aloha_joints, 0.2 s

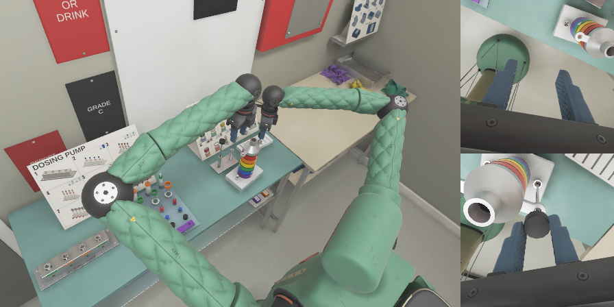R joints 125 60 -114 118 -72 89 14, 657 -317 274, -1 1 -100, 63 -78 -1, 28. L joints 113 20 -81 104 115 -100 99, 611 -100 427, 0 0 -100, 19 -98 0, 46. Torso joints 630. Base. Camera 130 460 1152, 44 -49 -75, -64 -76 12
[1.977, 0.349, -1.421, 1.817, 2.006, -1.737, 1.730, 0.42, 2.182, 1.053, -1.985, 2.054, -1.255, 1.547, 0.253, 0.25, 0.630, 0.000, 0.000, 0.000]

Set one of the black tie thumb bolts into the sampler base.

[1.977, 0.349, -1.420, 1.817, 2.007, -1.738, 1.730, 0.42, 2.164, 1.057, -1.995, 2.066, -1.277, 1.526, 0.239, 0.17, 0.629, 0.000, 0.000, 0.000]
